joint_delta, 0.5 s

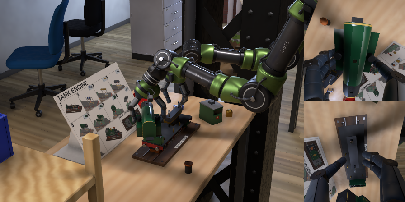R joints -25 19 79 -19 -62 -151, 607 -9 1014, 0 0 -100, -100 1 0, 38, tips 0 -28 145, 12 27 147, -12 27 147. L joints -6 14 90 -24 -72 -141, 611 212 1036, 0 -1 -100, 85 53 0, 82, tips 0 49 145, 12 -50 147, -12 -50 147. Torso joints 830. Base. Camera -81 1423 1756, 44 -79 -42, -88 -48 -2

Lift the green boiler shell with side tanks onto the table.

R497507482502514500499t500500500i500500500m500501500 L620528361431555646485t500476497i500520499m500519499 B500500500
